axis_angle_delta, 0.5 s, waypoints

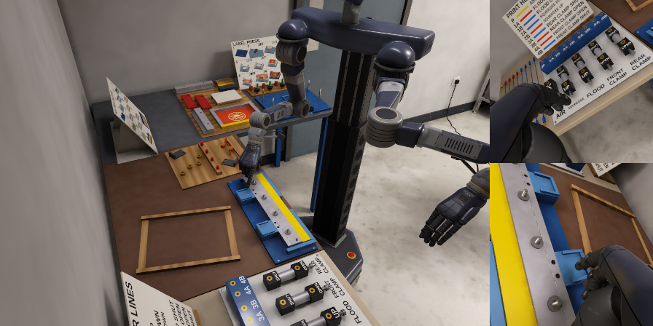R 393 -135 72, 0 0 -100, 93 36 0, 72, tips 15 -12 123, 15 106 123, 7 43 74, -10 40 66, -21 39 60. L 401 560 273, 0 0 -100, -92 38 0, 96, tips 15 12 123, 21 -106 124, 4 -106 125, -13 -107 122, -28 -104 102. Base. Camera 1257 632 1014, -58 -55 -60, -68 73 -1

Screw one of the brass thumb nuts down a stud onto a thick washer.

right position: 2.1 -6.7 2.1; gripper: 3.6; thumb: 0.0 2.6 0.1; index: 0.0 -2.7 0.2; middle: 0.0 0.0 0.0; ring: 0.0 0.0 -0.1; little: 0.0 0.0 0.0
left position: 0.0 0.0 0.0; rotation: -0.14 0.99 -0.03 0.1
base: 0.0 0.0 0.0
